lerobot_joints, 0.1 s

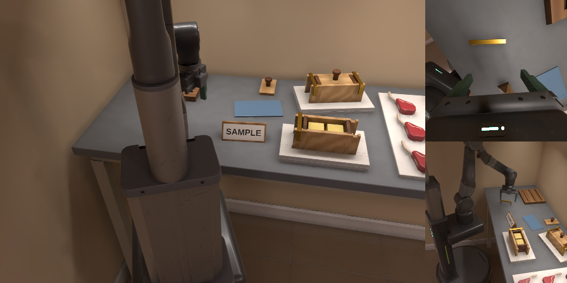R joints 4 19 107 0 54 -53, 409 -92 105, 0 -1 -100, 75 -66 0, 110. Torso joints 457. Base. Camera -524 -8 704, 77 -12 -63, -18 -98 -4
{"j1.pos": 4.2, "j2.pos": 18.9, "j3.pos": 107.0, "j4.pos": -0.4, "j5.pos": 54.2, "j6.pos": -52.9, "grip.pos": 100, "t1.pos": 456.6, "forward.pos": 0.0, "left.pos": 0.0, "turn_left.pos": 0.0}

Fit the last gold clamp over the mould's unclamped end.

{"j1.pos": -2.5, "j2.pos": 21.3, "j3.pos": 105.4, "j4.pos": 0.0, "j5.pos": 53.2, "j6.pos": -44.2, "grip.pos": 100, "t1.pos": 456.6, "forward.pos": -0.2, "left.pos": -0.1, "turn_left.pos": 0.0}
